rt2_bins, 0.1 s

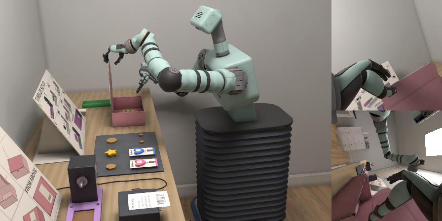R 480 -126 127, 51 62 -60, -20 76 62, 81, tips 13 -10 103, 18 89 104, 3 90 105. L 606 9 300, 34 -43 -84, -93 0 -37, 26, tips 13 -20 104, 17 -59 105, 4 -59 106. Base. Camera 563 1688 690, -11 -93 -36, -99 13 -3

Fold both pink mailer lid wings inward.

0 128 128 124 128 128 128 0 128 128 128 128 128 128 128 128 128 131 125 122 129 127 128 204 128 128 128 128 128 128 128 128 128 128 128 128
